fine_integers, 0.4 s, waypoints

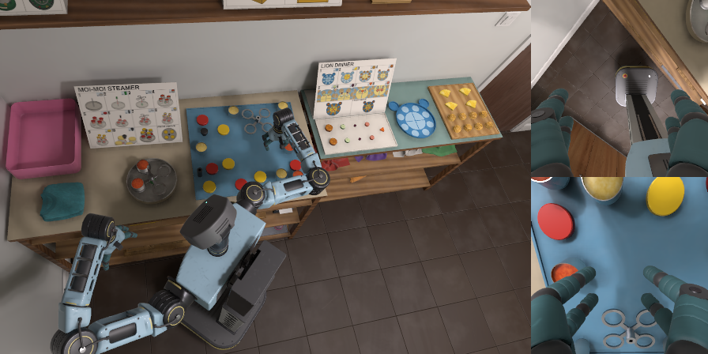R 167 -614 116, 1 1 -100, 71 70 1, 53, tips 18 -34 131, 19 35 131, -19 35 131, -19 -35 131. L 327 178 348, 0 0 -100, 0 -100 0, 112, tips 19 66 131, 19 -66 131, -19 -66 131, -19 66 131. Base. Camera -116 271 1607, 13 -43 -89, -83 -54 14
16715,-61409,11559,12126,28968,201,5297,1825,-3440,13126,1857,3476,13147,-1857,3465,13091,-1857,-3457,13140,32740,17810,34790,31415,7,-30,11170,1857,6610,13104,1857,-6606,13105,-1857,-6606,13105,-1857,6614,13101,0,0,0

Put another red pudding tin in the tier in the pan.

11093,-68757,9642,14885,27685,-7,5297,1822,-3437,13129,1857,3471,13153,-1857,3504,13096,-1857,-3449,13146,32720,17759,34819,31416,6,-15,11170,1857,6610,13104,1857,-6606,13105,-1857,-6606,13105,-1857,6614,13101,-2,1,0
